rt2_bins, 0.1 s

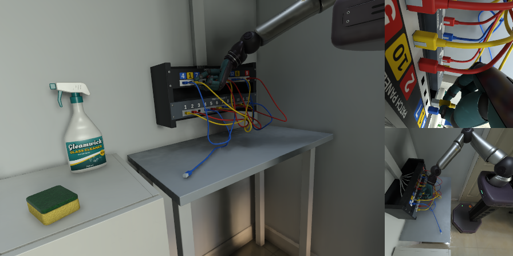R 598 132 1041, 53 85 -6, -10 -1 -99, 0, tips 14 36 124, 16 56 125, 7 45 62, -10 44 55, -22 42 51. Base. Camera -40 586 1031, 82 -53 -20, -56 -83 -8

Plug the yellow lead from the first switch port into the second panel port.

0 130 128 128 128 128 128 255 128 128 128 128 128 128 128 128 128 128 128 128 128 128 128 128 128 128
